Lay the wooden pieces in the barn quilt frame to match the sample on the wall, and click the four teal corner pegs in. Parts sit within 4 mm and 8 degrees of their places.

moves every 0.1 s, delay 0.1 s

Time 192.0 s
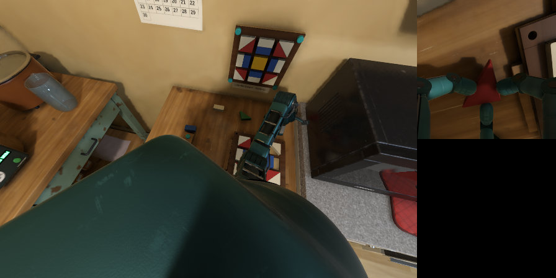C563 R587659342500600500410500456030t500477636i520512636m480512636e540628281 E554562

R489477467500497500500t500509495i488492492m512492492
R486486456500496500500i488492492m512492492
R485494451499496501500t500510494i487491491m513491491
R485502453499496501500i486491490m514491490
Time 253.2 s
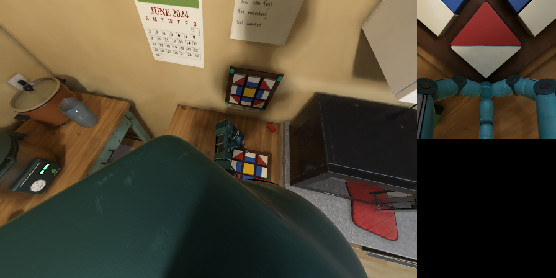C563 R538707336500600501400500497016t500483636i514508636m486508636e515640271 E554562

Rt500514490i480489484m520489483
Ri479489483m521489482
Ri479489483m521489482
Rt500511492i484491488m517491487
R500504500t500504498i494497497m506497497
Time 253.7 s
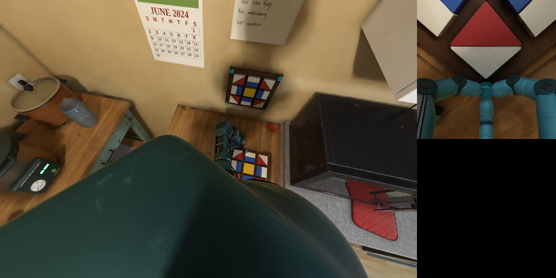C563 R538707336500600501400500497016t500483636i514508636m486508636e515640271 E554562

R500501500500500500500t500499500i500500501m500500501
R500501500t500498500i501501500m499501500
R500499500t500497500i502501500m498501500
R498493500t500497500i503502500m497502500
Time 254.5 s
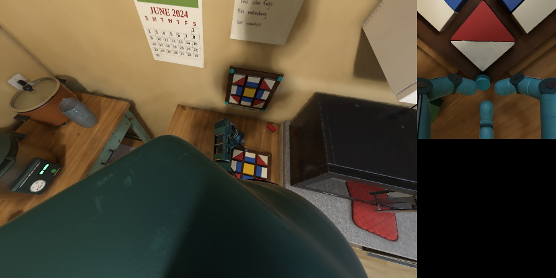C563 R533702335500600501400500492030t500476636i520512636m480512637e512642266 E554562

R447492496499482500500
R441496495499479500500
R438498495500478500500
R437501494500477501500
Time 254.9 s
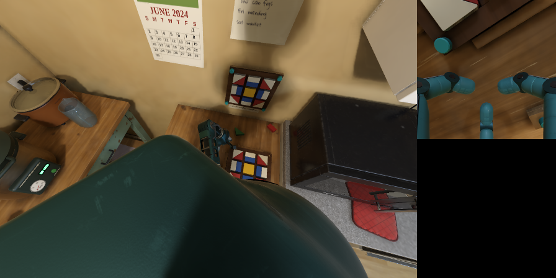C563 R511699333501600501406501465034t500475636i522513636m478513637e505643261 E554562

R438503495500478501500
R442505495499479501500
R448506496499482501500
R460507497500486501500
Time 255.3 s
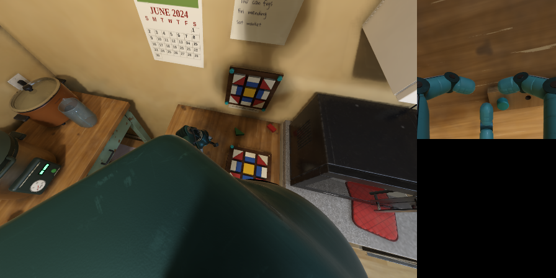C563 R483701331501600500423500436034t500475636i522513636m478513637e498643260 E554562

R473508498500491501500
R487506499500495501500
R496502500
hold
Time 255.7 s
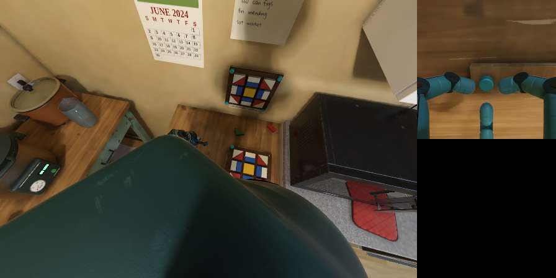C563 R476703330500600500429500429034t500475636i522513636m478513637e496642260 E554562

hold
R500507500
R500514501
R500514501
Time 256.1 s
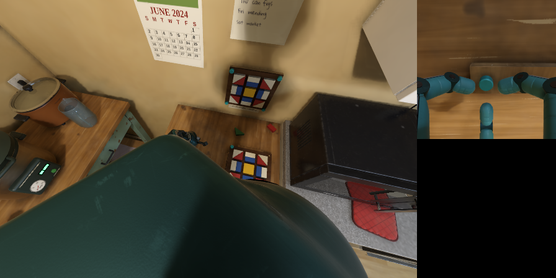C563 R476705330500600500429500429034t500475636i522513636m478513637e496642261 E554562

R501509501
R501504500
hold
R500500499
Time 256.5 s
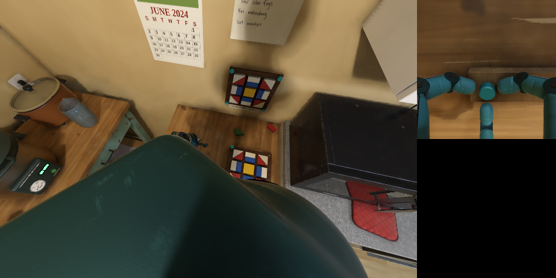C563 R476708330500600500429500429034t500475636i522513636m478513637e496642261 E554562

hold
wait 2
Rt500507500i495497500m505497500
Rt500512500i490494500m510494500
Rt500503499i497499498m503498498
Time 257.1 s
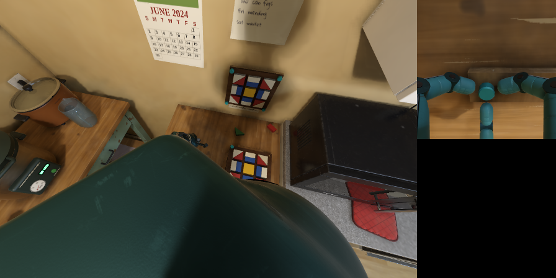C563 R476708330500600500429500429028t500478636i520511636m480511637e496642261 E554562

Rt500506496i491495494m509495494
Rt500501498i496498497m505497497
Rt500507497i489494495m511494495
hold
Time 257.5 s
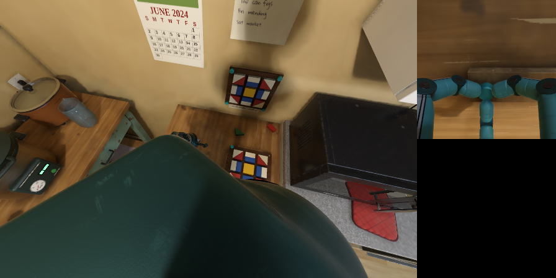C563 R476708330500600500429500429017t500483635i515508634m486508635e496642261 E554562

Ri490494494m510494494
Rt500506495i489494492m511494492
Rt500507495i488493492m512493491
Ri488493491
R500497500t500508495i487493491m513493491
R500489500t500508494i486492490m514492490
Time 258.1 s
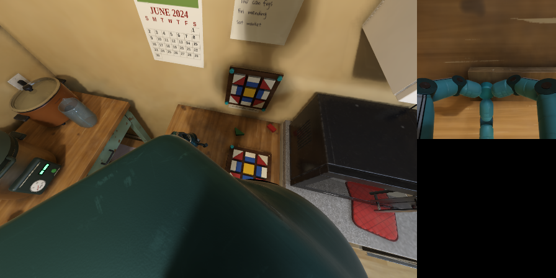C563 R476708330500600500429500429016t500483635i514508635m486508636e496642261 E554562

R508483500500502500500
R520480498500504500500t500509493i485491488m515491488
R536481497500506500500
R549484496500509500500t500510493i484491487m516491487
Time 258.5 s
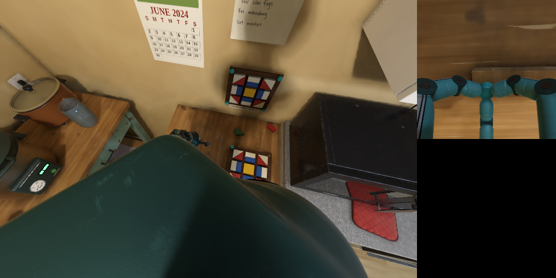C563 R481701330500600500427500432016t500483635i514508636m486508636e500644258 E554562

R558489496500512500500
R564492496500513499500t500511493i483490486m517490486
R566494495499514499500
R566495495500514499500t500512491i482489484m518490484
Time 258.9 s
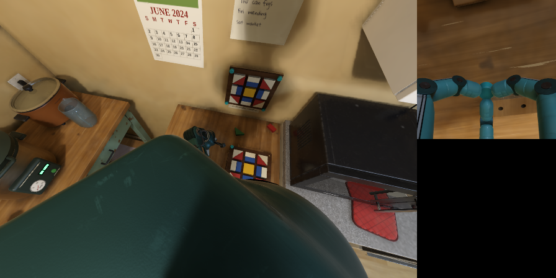C563 R506696328499600501416500445016t500483635i514508636m486508636e507646254 E554562

R566497495500515499500
R567498496500515499500t500513491i481489483m519489483
R567499496500514499500
R567500496500513499500t500513490i480489482m520489482
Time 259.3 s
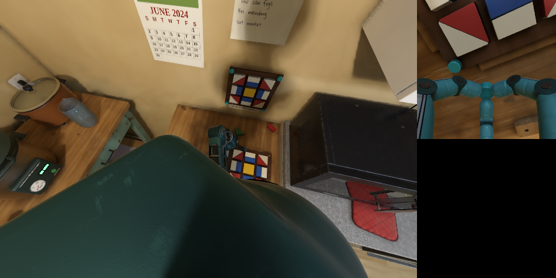C563 R534695326499600500407499465016t500483636i514508635m486508636e514646255 E554562

R567501496500513499500
R567502496500513499500
R567503496500512499500
R567505496500510499500
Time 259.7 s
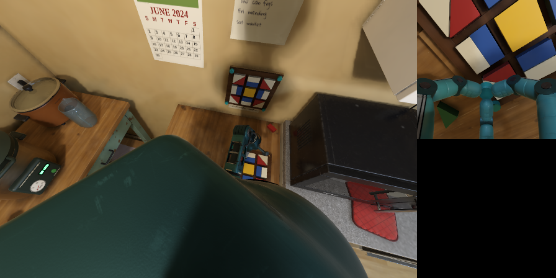C563 R562696324499600500402499483016t500483636i514508635m486508636e523643260 E554562

R564507496500509499500
R558509497500508499500
R547511498500506499500
R533513499
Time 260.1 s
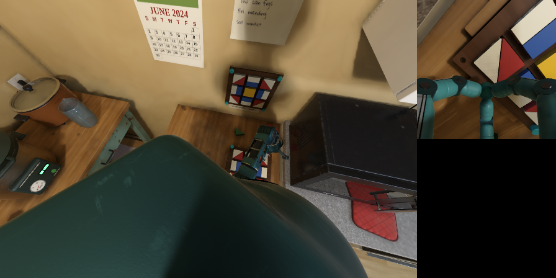C563 R587699322499600500400499495016t500483636i514508635m486508636e534638267 E554562

R518511500501502499500
R507506500
hold
hold
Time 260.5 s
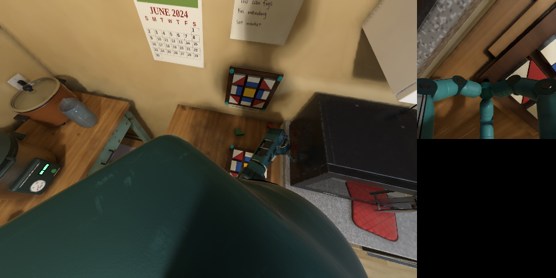C563 R594703321499600500400499498016t500483636i514508635m486508636e537636268 E554562

hold
hold
R500501501
R499503500
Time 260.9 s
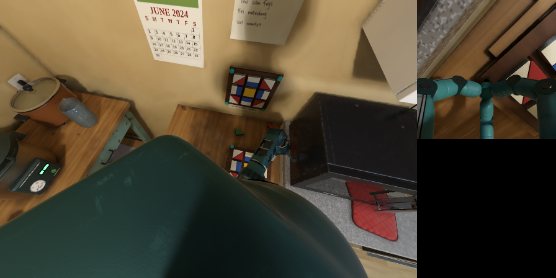C563 R594703322500600501400500498016t500483636i514508635m486508636e537636268 E554562

R499504500
R499505500
R500505500
R500506500
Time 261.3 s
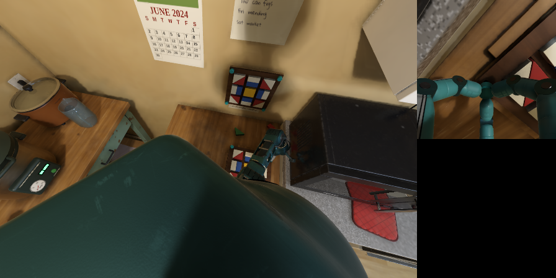C563 R594705322500600500400500498016t500483636i514508635m486508636e537636269 E554562

R500505500
R499503501
hold
R499502500
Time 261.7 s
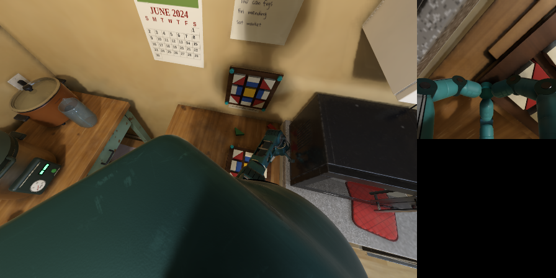C563 R594706322500600501400500498016t500483635i514508635m486508636e538636269 E554562

hold
R500503499
hold
R500503500
R500505500499500500500
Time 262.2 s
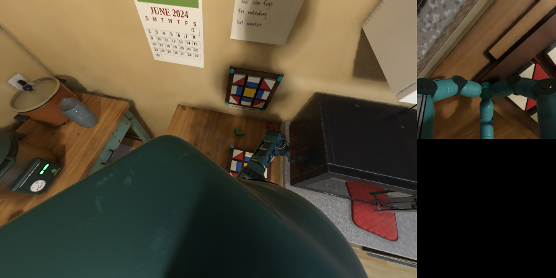C563 R594706322500600501400500498016t500483635i514508635m486508636e538636269 E554562

R500507500
R499509500
R499510500
R499510500
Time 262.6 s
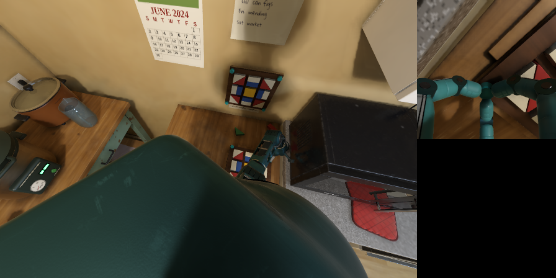C563 R594708322500600500400500498017t500483635i514508635m486508635e538636270 E554562

Rt500513492
hold
hold
R500504500t500507496i489494492m511494492
R500501500500500500500t500500499i499500500m501500500
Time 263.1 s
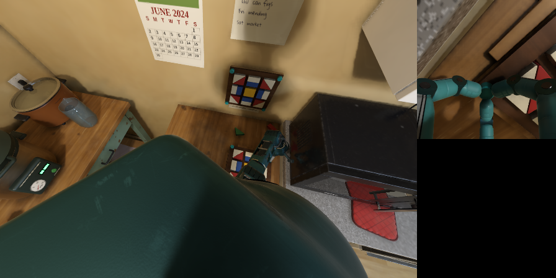C563 R594708322501600500400501498016t500483635i514508635m486508635e539636270 E554562

Rt500499500i501500500m499500500
R500501500t500498500i501501500m498501500
Rt500497500i502501500
Rt500496500i503502500m497502500
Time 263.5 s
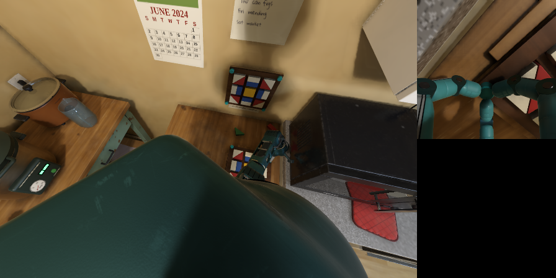C563 R594708322501600501400501498019t500482635i515509635m485509635e538636269 E554562

Rt500494501i506503501m494503501
Rt500495501
Ri504502501
R500498500
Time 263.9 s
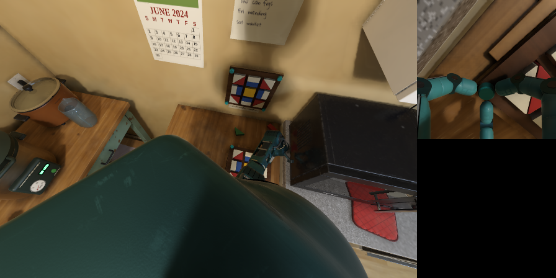C563 R594708322501600500400501498031t500476636i520512636m480512636e538636269 E554562

R500492500t500494500i506503500m494503500
R499484499t500490504i510506506m490506505
R495475495t500487510i511506511m488507511
R490468489t500483515i515509515m489507513
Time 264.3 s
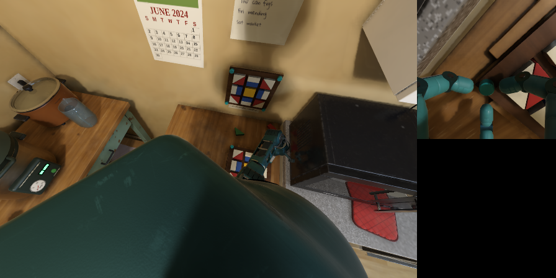C563 R593703321501600501400501498047t500468638i528516639m473516639e536637267 E554562

R480464480t500486512i512507511m488507511
R472463471
R466467466
R466472465499500501500
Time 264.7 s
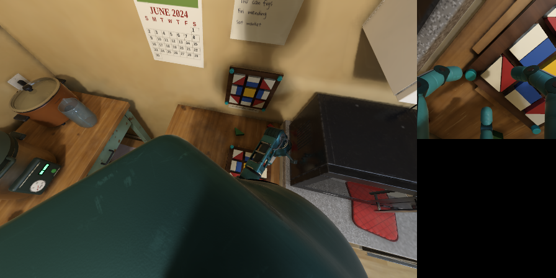C563 R583687310501600501400501498079t500452653i542524652m459524652e527644256 E554562

R472480471
R480487478
R489494488
R496498496
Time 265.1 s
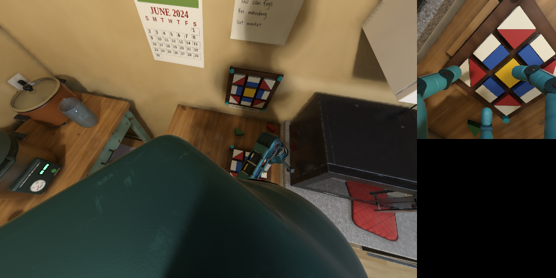C563 R574680301501600501400501498080t500452653i542524653m458524653e522646249 E554562

hold
hold
hold
hold
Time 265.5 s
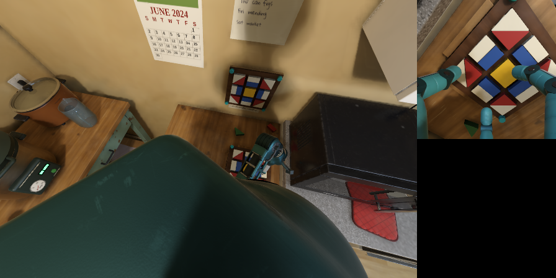C563 R573680301500600500400500498080t500452653i542524653m458524653e522646249 E554562

hold
hold
hold
hold
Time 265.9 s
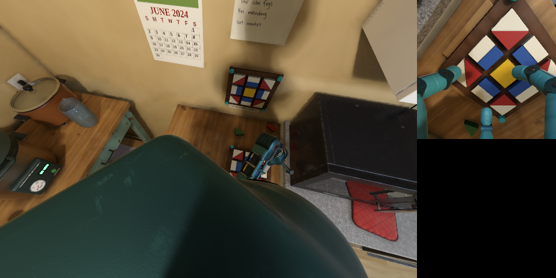C563 R573680301500600500400500498080t500452653i542524653m458524653e522646249 E554562

hold
hold
hold
hold
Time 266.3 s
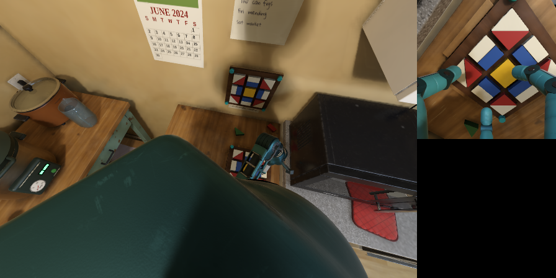C563 R573680301500600500400500498080t500452653i542524653m458524653e522646249 E554562

done
